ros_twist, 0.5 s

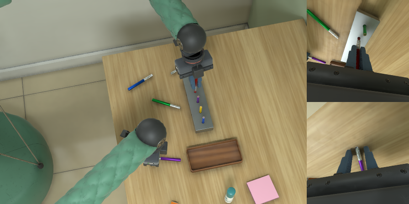R 767 227 14, -1 0 -100, -42 91 0, 30. L 773 493 82, 19 -16 -97, 64 76 0, 9. Camera 1092 -205 1576, -25 35 -90, 86 51 -4

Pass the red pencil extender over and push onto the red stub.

right_twist: {linear: {x: 0.000, y: 0.000, z: -0.002}, angular: {x: 0.00, y: 0.00, z: 0.00}}
right_gripper: {position: 0.000}
left_twist: {linear: {x: -0.001, y: 0.001, z: -0.001}, angular: {x: -0.01, y: 0.00, z: 0.00}}
left_gripper: {position: 0.024}
